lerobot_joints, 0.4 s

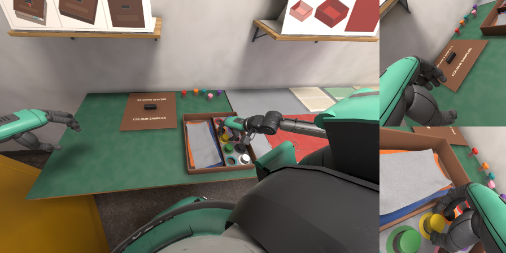R joints 98 119 -130 132 47 -26 19, 299 -379 57, 3 -1 -100, 98 20 3, 35, tips 15 22 125, 24 72 125, 7 72 125, -10 40 66, -21 39 59. L joints 31 64 -25 121 -93 56 160, 455 163 227, 13 -20 -97, -54 81 -24, 50, tips 15 -14 124, 21 -79 126, 4 -79 125, -13 -79 122, -28 -82 109. Torso joints 272. Base. Head -30 48. Camera 108 -39 558, 51 -33 -80, -50 -87 5
{"right_j1.pos": 97.7, "right_j2.pos": 119.2, "right_j3.pos": -130.2, "right_j4.pos": 132.1, "right_j5.pos": 47.3, "right_j6.pos": -26.2, "right_j7.pos": 18.9, "right_grip.pos": 37, "right_thumb_x.pos": 15.2, "right_thumb_y.pos": 21.7, "right_thumb_z.pos": 124.6, "right_index_x.pos": 23.8, "right_index_y.pos": 71.7, "right_index_z.pos": 125.1, "right_middle_x.pos": 6.6, "right_middle_y.pos": 72.2, "right_middle_z.pos": 125.4, "right_ring_x.pos": -9.9, "right_ring_y.pos": 40.0, "right_ring_z.pos": 65.5, "right_little_x.pos": -21.4, "right_little_y.pos": 39.1, "right_little_z.pos": 59.3, "left_j1.pos": 31.2, "left_j2.pos": 63.6, "left_j3.pos": -24.6, "left_j4.pos": 120.9, "left_j5.pos": -93.2, "left_j6.pos": 56.3, "left_j7.pos": 160.4, "left_grip.pos": 52, "left_thumb_x.pos": 14.6, "left_thumb_y.pos": -14.2, "left_thumb_z.pos": 124.2, "left_index_x.pos": 20.7, "left_index_y.pos": -79.4, "left_index_z.pos": 125.6, "left_middle_x.pos": 3.7, "left_middle_y.pos": -79.1, "left_middle_z.pos": 125.3, "left_ring_x.pos": -12.9, "left_ring_y.pos": -79.5, "left_ring_z.pos": 122.0, "left_little_x.pos": -27.7, "left_little_y.pos": -81.5, "left_little_z.pos": 109.3, "t1.pos": 272.3, "forward.pos": 0.0, "left.pos": 0.0, "turn_left.pos": 0.0, "pan.pos": -29.9, "tilt.pos": 48.0}

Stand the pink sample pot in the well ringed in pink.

{"right_j1.pos": 93.8, "right_j2.pos": 119.8, "right_j3.pos": -120.3, "right_j4.pos": 134.3, "right_j5.pos": 56.4, "right_j6.pos": -29.6, "right_j7.pos": 14.6, "right_grip.pos": 37, "right_thumb_x.pos": 15.1, "right_thumb_y.pos": 22.3, "right_thumb_z.pos": 124.6, "right_index_x.pos": 23.8, "right_index_y.pos": 72.4, "right_index_z.pos": 125.1, "right_middle_x.pos": 6.5, "right_middle_y.pos": 72.2, "right_middle_z.pos": 125.4, "right_ring_x.pos": -9.9, "right_ring_y.pos": 40.1, "right_ring_z.pos": 66.1, "right_little_x.pos": -21.5, "right_little_y.pos": 39.1, "right_little_z.pos": 58.9, "left_j1.pos": 31.3, "left_j2.pos": 63.5, "left_j3.pos": -24.7, "left_j4.pos": 120.8, "left_j5.pos": -93.3, "left_j6.pos": 56.4, "left_j7.pos": 160.4, "left_grip.pos": 52, "left_thumb_x.pos": 14.7, "left_thumb_y.pos": -13.9, "left_thumb_z.pos": 124.2, "left_index_x.pos": 20.7, "left_index_y.pos": -79.6, "left_index_z.pos": 125.6, "left_middle_x.pos": 3.7, "left_middle_y.pos": -79.2, "left_middle_z.pos": 125.3, "left_ring_x.pos": -12.9, "left_ring_y.pos": -79.6, "left_ring_z.pos": 122.0, "left_little_x.pos": -27.7, "left_little_y.pos": -81.7, "left_little_z.pos": 109.3, "t1.pos": 272.3, "forward.pos": 0.0, "left.pos": 0.1, "turn_left.pos": 0.0, "pan.pos": -29.8, "tilt.pos": 48.0}
